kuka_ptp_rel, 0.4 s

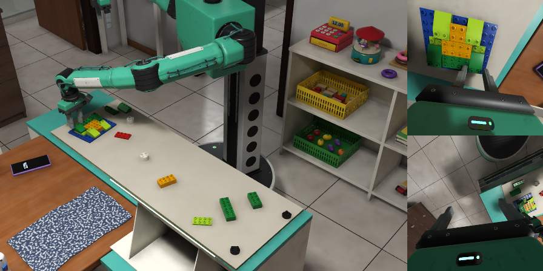R joints 110 77 -83 126 -70 109 -128, 404 -374 324, -1 0 -100, 0 100 0, 110. L joints 88 0 -106 57 97 -76 -9, 690 -55 54, 0 1 -100, 91 41 0, 38. Torso joints 571. Base. Camera 1081 1679 1224, -40 -70 -59, -86 51 -1

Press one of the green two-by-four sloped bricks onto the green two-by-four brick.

R: PTP_REL {A1 0.27, A2 -0.15, A3 0.17, A4 -0.20, A5 0.30, A6 0.32, A7 0.07}
L: PTP_REL {A1 3.67, A2 2.30, A3 -1.55, A4 10.56, A5 1.11, A6 1.14, A7 20.40}
L: GRIP(70.2)
SET_torso({t1 -2.9})
